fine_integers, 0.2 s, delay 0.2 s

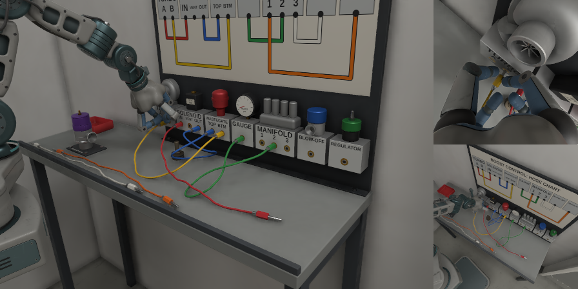R 611 194 94, 53 14 -84, 13 -99 -8, 33, tips 0 -31 158, 2 0 152, 0 20 124, -21 0 124. Base. Camera 61 -771 431, 57 74 -36, 78 -63 -5
61134,19356,9420,-29037,-1649,-8538,3257,0,-3120,15822,199,0,15198,0,2036,12398,-2071,0,12445,0,0,0

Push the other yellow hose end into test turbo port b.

59382,19120,9019,-28870,-2347,-8473,3273,0,-3093,15813,133,0,15144,0,2117,12470,-2047,0,12395,0,0,-1
